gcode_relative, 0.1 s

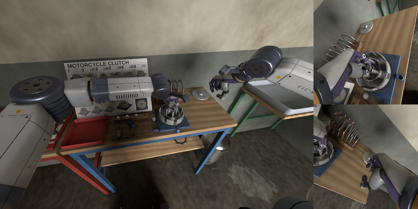R 510 -371 993, 0 0 -100, 100 0 0, 15, tips 17 26 106, 18 68 108, 6 43 74, -9 40 66, -21 39 59. L 536 -165 904, 0 0 -100, -73 68 0, 2, tips 9 -34 126, 28 -58 126, 7 -44 70, -10 -41 61, -22 -41 56. Base. Camera 134 -14 1307, 74 -13 -65, -18 -98 0

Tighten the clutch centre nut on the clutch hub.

T2 G91 G1 X0.0 Y0.0 Z0.0 A0.0 B0.0 C0.0 S10.6
T2 M100 (thumb) 5.4 3.0 0.9
T2 M100 (index) -5.5 -2.1 0.4
